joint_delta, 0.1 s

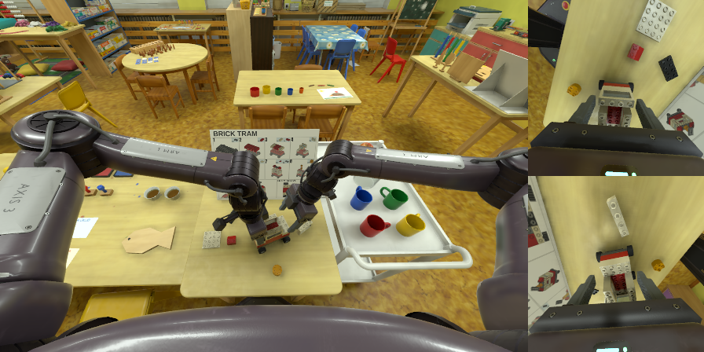R joints 88 45 -105 110 -58 8 49, 410 -85 110, -11 37 -92, -97 -25 1, 75. L joints 94 21 -108 114 -70 -5 114, 367 22 114, 3 -6 -100, 93 37 0, 73. Torso joints 705. Base. Head -1 50. Camera 133 -3 671, 64 -1 -77, -1 -100 0

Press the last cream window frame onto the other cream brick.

R499521513536482438624500 L500583517563552466472500 B500500500
